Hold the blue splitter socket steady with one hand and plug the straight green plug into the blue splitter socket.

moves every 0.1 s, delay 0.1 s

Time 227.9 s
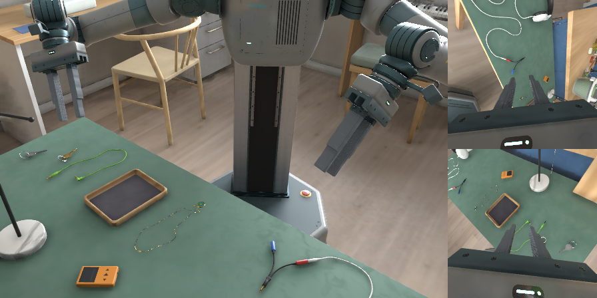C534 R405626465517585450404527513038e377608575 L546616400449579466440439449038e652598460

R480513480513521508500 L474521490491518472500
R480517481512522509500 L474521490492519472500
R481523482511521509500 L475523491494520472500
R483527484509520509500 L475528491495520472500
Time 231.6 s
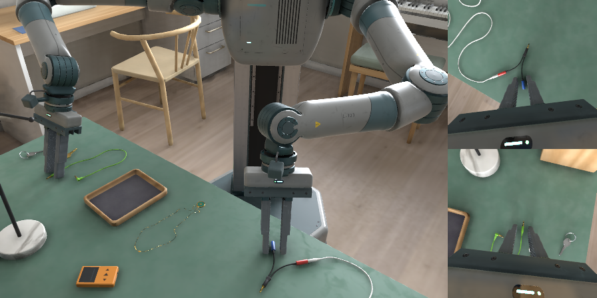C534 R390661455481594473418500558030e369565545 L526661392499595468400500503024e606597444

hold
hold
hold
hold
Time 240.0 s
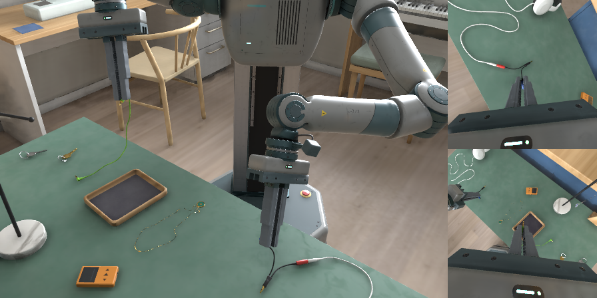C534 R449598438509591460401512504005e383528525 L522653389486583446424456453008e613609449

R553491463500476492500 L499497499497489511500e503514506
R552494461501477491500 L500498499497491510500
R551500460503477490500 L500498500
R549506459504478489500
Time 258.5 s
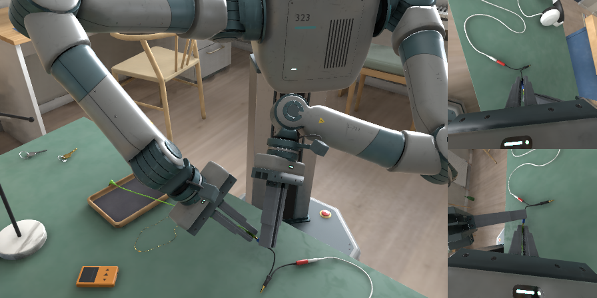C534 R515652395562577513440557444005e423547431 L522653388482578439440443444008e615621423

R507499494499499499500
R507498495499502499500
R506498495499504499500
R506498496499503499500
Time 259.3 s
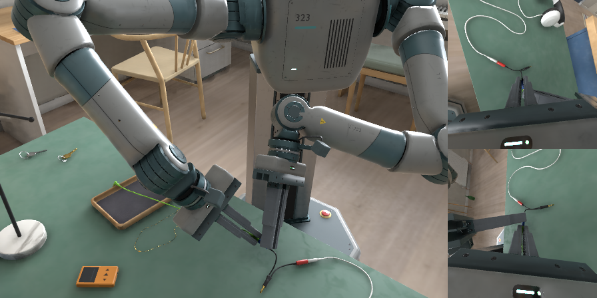C534 R517652393562577514441558444005e425547428 L522653387483578439440443443008e616621423

R505498497
hold
L495499506501502502500
hold
L495498506
R503497499
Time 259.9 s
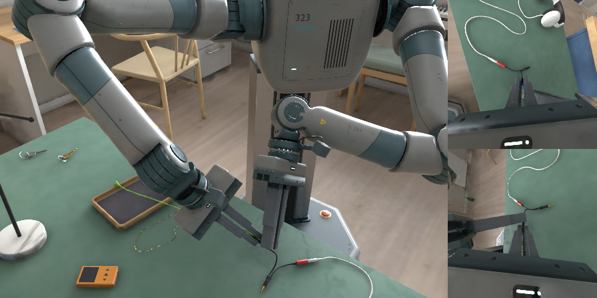C534 R517652393562578513440557445005e426547428 L523653387483578439440443444008e616621423

R500498502499500499500
R498498504 L496498506500501501500
R496498506
R497499505 L498499503
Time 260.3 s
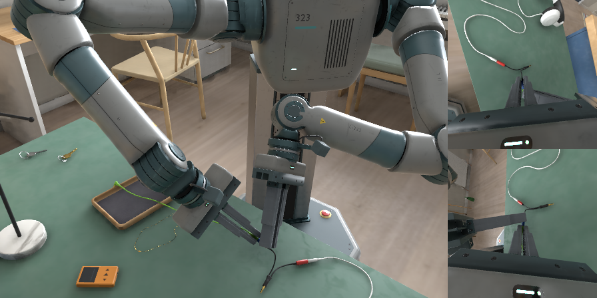C534 R516652394562577513440557444005e425547429 L522653387482578440440443444008e616621423

R498499504
hold
hold
R501499501500499501531
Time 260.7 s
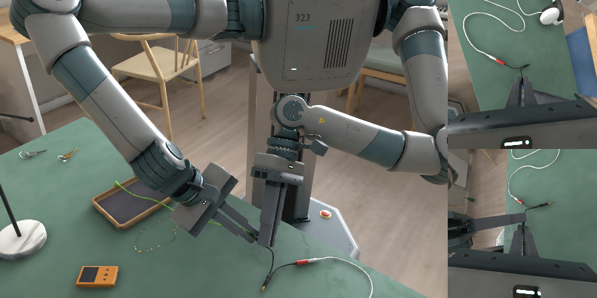C534 R515652394563577512440557444005e423547431 L521653388481578440440442444008e615621423

R502499500
hold
R502498500500500500500
R498496501
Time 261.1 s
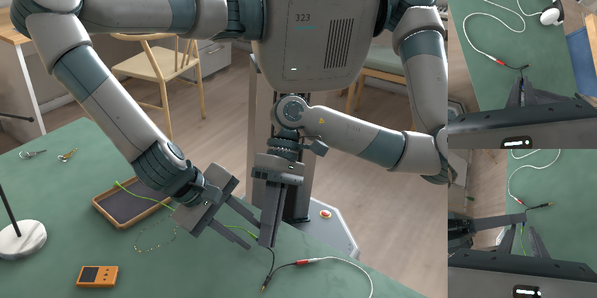C534 R516652394562577513440557444036e424547430 L521653388482578440440442444008e615621423

R494492502 L501499501500500499500
R485487505498501502500 L501500502503500497500
R477481509496501504500 L501501502506500493500
R466476515494501507500 L501503503510500489500
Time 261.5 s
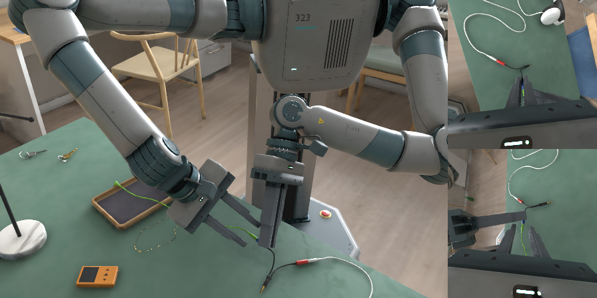C534 R513650395562578511439556444036e423545432 L521653388483579441439445443008e615621423

R459473520493502509500e477474545 L501505503512500486500e474483494
R456474524493502509500e474477551 L500506503513500486500e474478493
R458476526493502509500e476481553 L499506503512500487500e475474492
R460478526493501509500e480481552 L500505502512500488500e476471492
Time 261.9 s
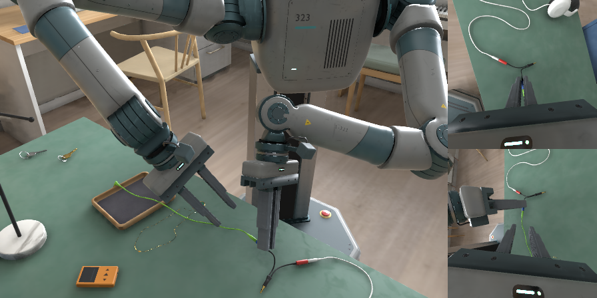C534 R499641401555584503433546441036e415537447 L521655388496588452432463437008e608616421

R462479526493501509500e487475549 L501506503512500487500e475470493
R463479525493502509500e494468547 L501507503513500487500e473469494
R468482521494502509500e501467539 L501508504513500487500e473470496
R475486516494502508500 L501508503511500489500e476472497
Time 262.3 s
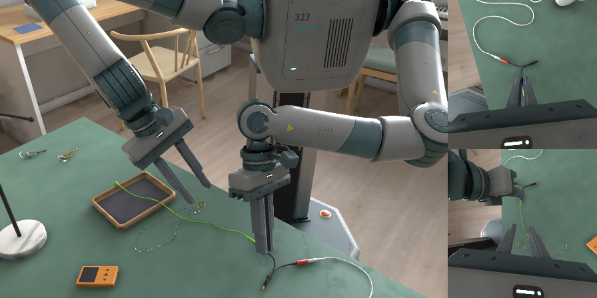C534 R486635409547588494428534439036e409529464 L521658389510593465428483433008e600606418

R484492510496501506500 L501507502507500493500e484477497
L501505501e492485498
Le497493499
hold
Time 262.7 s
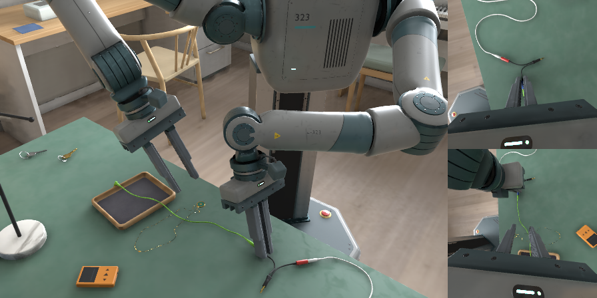C534 R481632412541591490426527439036e411521473 L521660389518595473427495432008e594598417

hold
hold
L501499501500500500500
L501499501500500500528
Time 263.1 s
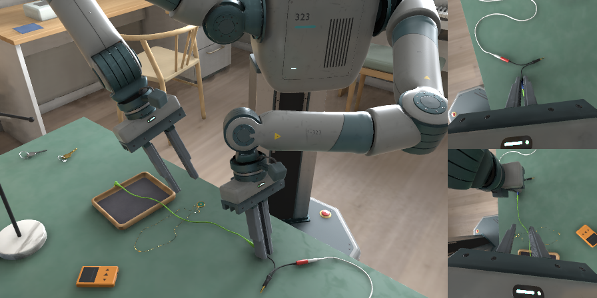C534 R481632412541591490426527439036e411520472 L521660389518595473427494432008e594597417

hold
hold
hold
L501498501
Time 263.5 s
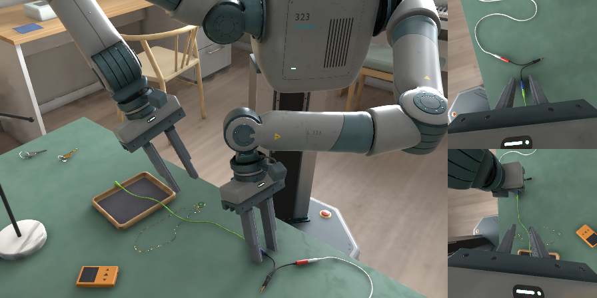C534 R481632412541591490426527439036e411520472 L521661389518595473427495432036e594597417

L501494501e498492498
L501488500500500501500e502484496
L502477497500501506500e513477492
R501498501 L504466492500502511500e527477490
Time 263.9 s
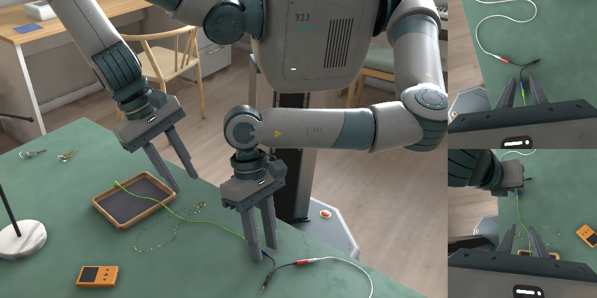C534 R481632412541591490426527439036e411521473 L521658389517595473427494432036e594595416

L508454485501503517500
L510449481501503520500
L509456481500503519500
L506468486500502516500
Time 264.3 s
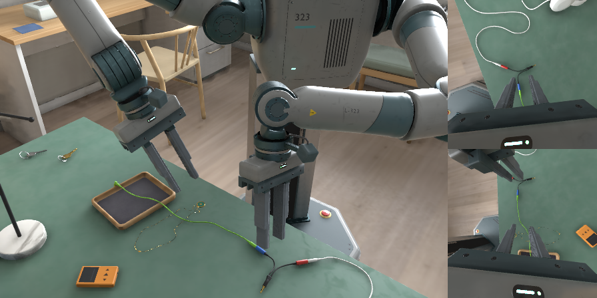C534 R481632412541591490426527439036e411520472 L523644384499596473427481434036e606588413

L503483493
hold
L501497500
hold
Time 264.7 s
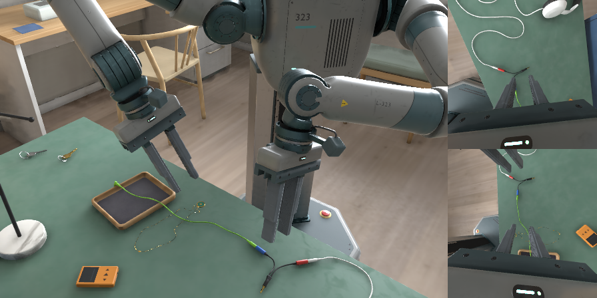C534 R481632412541591490426527439036e411520473 L524638381488596474429473435036e616588412

hold
hold
hold
hold
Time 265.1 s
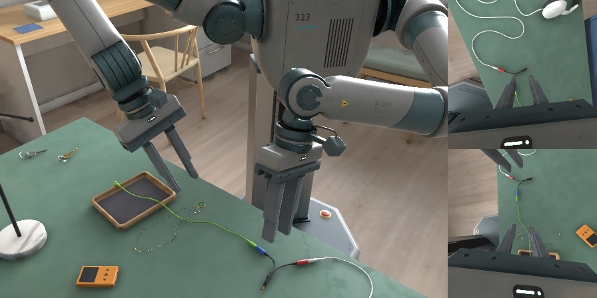C534 R481632412541591490426527439036e411520473 L525638381488596474429473435036e616588412

hold
hold
hold
hold
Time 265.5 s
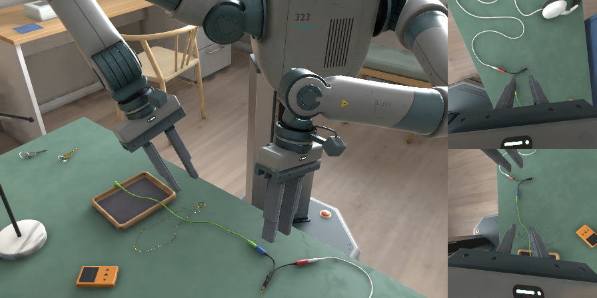C534 R481632412541591490426527439036e411520473 L525638381488596474429473435036e616588412

hold
hold
hold
hold
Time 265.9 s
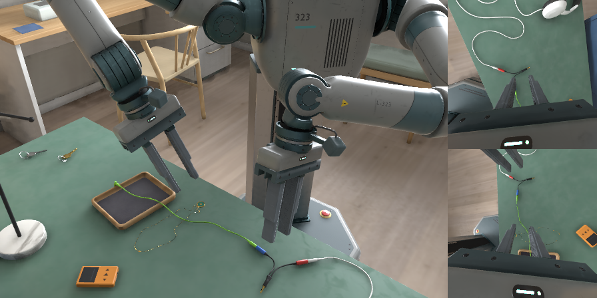C534 R481632412541591490426527439036e411520473 L525638381488596474429473435036e616588412

hold
hold
hold
hold
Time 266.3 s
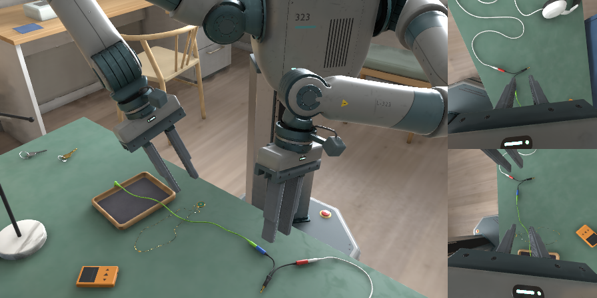C534 R481632412541591490426527439036e411520473 L524638381488596474429473435036e616588412

hold
hold
hold
hold
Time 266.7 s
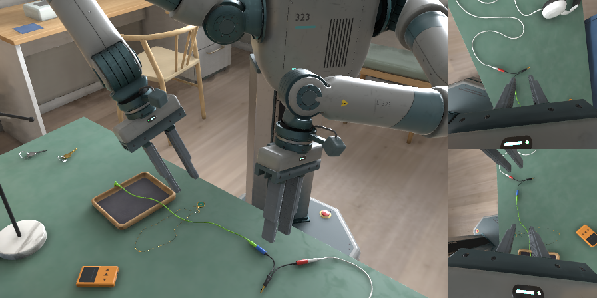C534 R481632412541591490426527439036e411520473 L524638381488596474429473435036e616588412

done
